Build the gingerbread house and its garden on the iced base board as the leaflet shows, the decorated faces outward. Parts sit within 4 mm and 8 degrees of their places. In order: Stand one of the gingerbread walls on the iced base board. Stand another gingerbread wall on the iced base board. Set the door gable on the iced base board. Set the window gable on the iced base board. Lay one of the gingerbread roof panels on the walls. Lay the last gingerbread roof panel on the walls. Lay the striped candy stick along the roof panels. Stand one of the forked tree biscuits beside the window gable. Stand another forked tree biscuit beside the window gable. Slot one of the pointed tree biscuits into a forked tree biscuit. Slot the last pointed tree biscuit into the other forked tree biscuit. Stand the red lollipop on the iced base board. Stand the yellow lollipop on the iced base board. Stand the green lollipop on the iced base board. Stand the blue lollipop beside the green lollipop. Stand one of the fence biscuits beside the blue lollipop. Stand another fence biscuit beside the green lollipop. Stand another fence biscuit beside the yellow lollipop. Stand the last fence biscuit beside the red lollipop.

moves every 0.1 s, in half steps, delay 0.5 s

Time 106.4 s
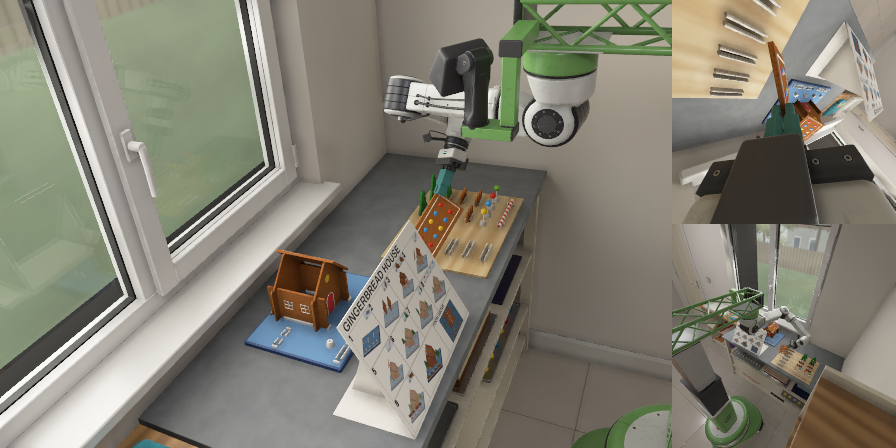C533 R551723632459576450533461414006e527638607

R540496495497482525500e547512540
R540494495495482524500e550500539
R540496495495480524500e551506538
R540496495494480526500
R540494495492480525500
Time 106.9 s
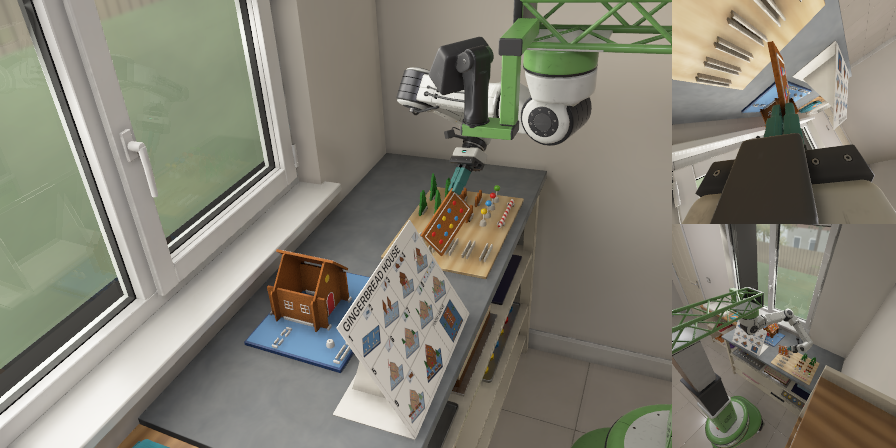C533 R561722631451567443556474421006e537638617

R540494495491480524500
R541498493489480523500
R541502493489482523500e551522524
R540518495488482521500e560522527
R537538496489482519500e563536521
